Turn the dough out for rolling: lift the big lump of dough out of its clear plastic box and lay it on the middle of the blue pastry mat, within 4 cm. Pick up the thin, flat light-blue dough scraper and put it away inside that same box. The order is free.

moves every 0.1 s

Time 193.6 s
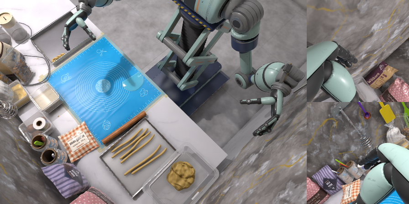C569 R414697392534532411406504466096t515488623i521606624m504606625r487607622e446732505 L577686309408528474473502596096t515512623i521394624m504394625r487393622e611749380

R501499501 L501499501
R501502501 L502503501
R501509501e499509494 L502510501e497509498
R501517501e498518493 L502517501e497518497
R501522501e498523493 L501521501e498522495
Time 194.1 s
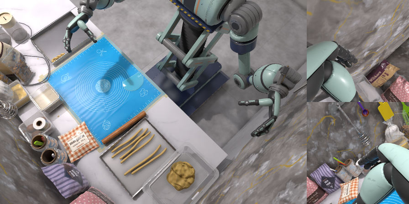C569 R414702392534532411406504466096t515488623i521606624m504606625r487607622e446736506 L577692309408528474473501596096t515512623i521394624m504394625r487393622e610753381

R501518501e497520493 L501518501e499520494
R501512501e496515493 L501513501e500514494
hold
hold
hold
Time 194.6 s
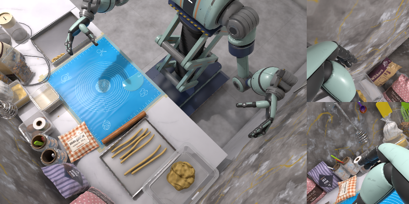C569 R414706392534532411406504466096t515488623i521606624m504606625r487607622e445742505 L577696309408528474473502596096t515512623i521394624m504394625r487393622e611759379

L502500501
hold
Rt502501500i500502499
Rt527518502i501506497m500506499r500502499
Rt554548492i503523487m500519496r499511496
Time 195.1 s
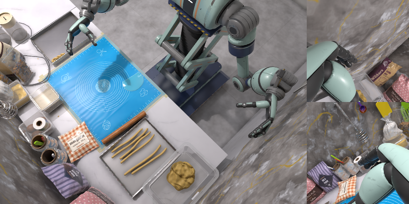C569 R414706392534532411406504466096t532498625i521607624m504610625r487608621e446742505 L577696309408529474473502596096t515512623i521394624m504394625r487393622e611759380

Rt556575473i505533479m500533488r497525488
Rt523587456i505532475m500533484r496528484
Rt487570459i503520481m501522486
Rt477540476i501507492m501510491r498510492
Rt490512491m500505494r499506495
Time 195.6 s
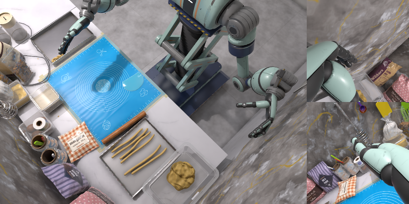C569 R414706392534532411406504466029t561600576i526640601m505649606r483640603e446742505 L577696309408529474473502596096t515512623i521394624m504394625r487393622e611759380

Rt496504498i499488508m500496502r500501498
Rt501499502i498465512m500474513r501485509
Rt503496504i497449505m500452511r503460513
Rt504495504i498457494m500448501r503451506
Rt506495502i499479493m500467495r502457493
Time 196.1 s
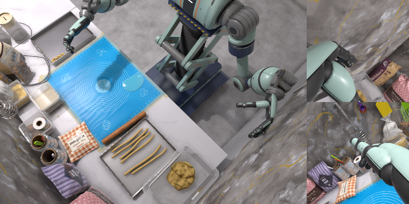C569 R414706392534532411406504466000t563597579i523589609m504601617r486602615e446742505 L577696309408529474473502596096t515512623i521394624m504394625r487393622e611759380

Rt502498500i500493497m500485497
Ri500497498m500493497
Rt500499501
Rt499499501i500499499r500499500 Li500499500
Lt500505498i500493497m500497498r500499500
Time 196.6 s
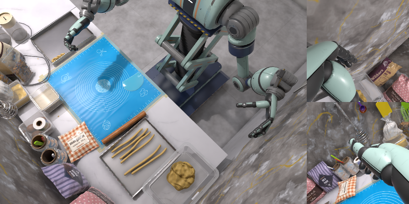C569 R414706392534532411406504466000t564595580i523580605m505584611r486579606e446742505 L577696309408529474473502596096t515512623i521394624m504394625r487393622e611759380

Rt499500500 Lt500513494i500487493m500489494r500493496
Lt501519489i500481488m500486491r500487492
Lt501519487i500482487m500480486r500485489
Lt498511490i500488489m500486489r500485488
Lt498505494i500493493m500491493
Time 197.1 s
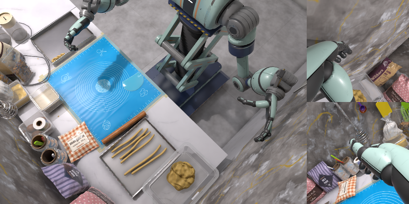C569 R414706392534532411406504466000t564595580i523580605m505584611r486578606e446742505 L577696309408529474473502596096t515535608i521372609m504371610r487374608e611759380

Lt500502496r500493494
Lt500501498m500499499
Lt501501499
R503498500499500499500
R506497497497499496500e499501492
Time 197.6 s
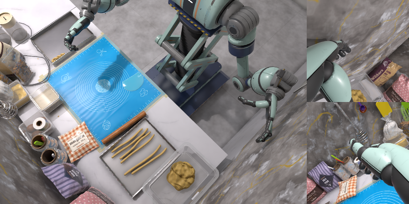C569 R415706392534531411406505466000t564595580i523580605m505584611r486578606e446742505 L577696309408529474473502596096t515537606i521370607m504369608r487369604e611759380

R511495494494497492500e500501492
R515493491491496488500e500502492
R519491489489495484500e501503491
R522490487487494480500e501504490
R524486486485493476500e502504489
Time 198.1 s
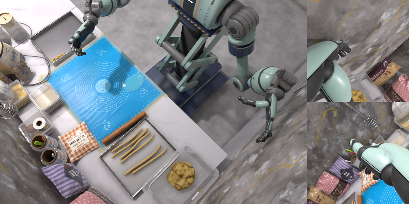C569 R423702387545507411412520457000t564595580i523580605m505584611r486578606e447743504 L577696309408529474473502596096t515537606i521370607m504369608r487369604e611759380

R525485486483492471500e503505488
R525482488482491466500e504505488
R524482489482489462500e504506488
R522480491482488458500e504506487
R518481493482488454500e505506486
